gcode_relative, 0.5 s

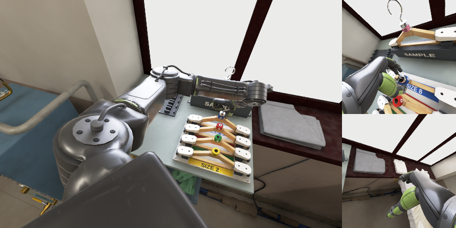R 578 -113 400, 0 0 -100, 100 0 0, 96, tips 15 -12 123, 21 106 124, 4 106 125, -13 107 122, -28 104 102. L 540 310 128, 0 0 -100, -16 -99 0, 40, tips 15 -19 124, 24 -74 126, 6 -74 125, -10 -40 66, -21 -39 60. Base. Head 54 48. Camera 71 65 640, 39 54 -74, 81 -59 0

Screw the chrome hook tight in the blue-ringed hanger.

T2 G91 G1 X0.8 Y-0.2 Z-2.4 A0.0 B0.0 C-0.5 S15.3
T2 M100 (thumb) 0.1 -12.6 0.5
T2 M100 (index) 0.0 13.4 0.0
T2 M100 (middle) 0.0 13.7 0.1
